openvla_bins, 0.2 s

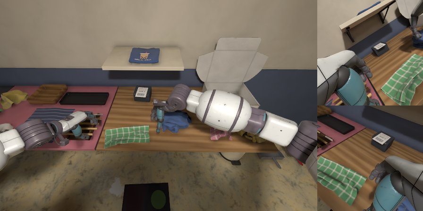R -14 97 781, -25 86 44, -23 -49 84, 90, tips 21 3 153, 30 113 155, 6 113 155. L -353 121 738, 15 52 84, -24 84 -48, 60, tips 21 -18 153, 30 -98 155, 6 -99 154. Base. Head 0 43. Camera 1505, 0 -73 -68

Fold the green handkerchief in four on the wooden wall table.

128 126 126 142 112 114 192 128 128 128 128 128 128 128 128 128 127 123 128 123 127 129 129 128 128 128 128 128 128 128 128 128 128 128 128 128 128
